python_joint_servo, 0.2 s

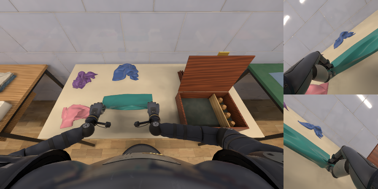R joints 24 30 -85 107 -39 -76 94, 436 -57 45, 46 0 -89, 89 2 46, 0, tips 14 38 123, 22 48 125, 3 49 124, -13 47 122, -28 49 109. L joints -6 56 -48 113 -45 -46 100, 429 272 45, 46 0 -89, -89 -2 -46, 0, tips 15 -37 125, 22 -52 126, 2 -51 126, -13 -48 122, -27 -49 109. Torso joints 809. Base. Head 0 57. Camera 120 0 707, 54 0 -84, 0 -100 0
right.servo_j([0.426, 0.517, -1.487, 1.862, -0.676, -1.334, 1.644])
right.gripper.move(0.000)
right.move_thumb(0.014, 0.038, 0.123)
right.move_index(0.022, 0.048, 0.125)
right.move_middle(0.003, 0.049, 0.124)
right.move_ring(-0.013, 0.047, 0.122)
right.move_little(-0.028, 0.049, 0.109)
left.servo_j([-0.101, 0.979, -0.835, 1.970, -0.786, -0.809, 1.749])
left.gripper.move(0.000)
left.move_thumb(0.015, -0.037, 0.125)
left.move_index(0.022, -0.052, 0.126)
left.move_middle(0.002, -0.051, 0.126)
left.move_ring(-0.013, -0.048, 0.122)
left.move_little(-0.027, -0.049, 0.109)
torso.move(0.809)
base.move(0.000, 0.000, 0.000)
head.move(-0.001, 0.999)

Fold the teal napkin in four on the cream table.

right.servo_j([0.367, 0.516, -1.519, 1.835, -0.811, -1.347, 1.718])
right.move_thumb(0.019, 0.071, 0.107)
right.move_index(0.018, 0.029, 0.114)
right.move_middle(0.004, 0.041, 0.120)
right.move_ring(-0.013, 0.048, 0.122)
left.servo_j([-0.191, 0.951, -0.818, 1.938, -0.993, -0.822, 1.874])
left.move_thumb(0.020, -0.074, 0.106)
left.move_index(0.019, -0.029, 0.116)
left.move_middle(0.005, -0.041, 0.120)
left.move_ring(-0.013, -0.047, 0.122)
left.move_little(-0.028, -0.050, 0.110)
